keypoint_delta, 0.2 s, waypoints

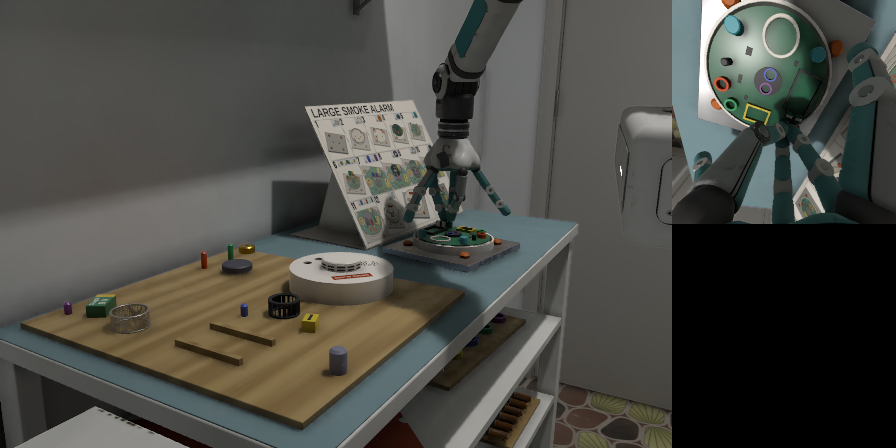R 224 264 1189, 0 100 0, -27 0 96, 0, tips 0 -5 146, 99 -32 139, 6 5 150, -6 5 150, -104 -34 137. Base. Camera 326, 0 23 97, 100 0 0

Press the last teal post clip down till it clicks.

R480490480502500492498500508t500487500i507498496m504509498r496509498l497499498 B500500500
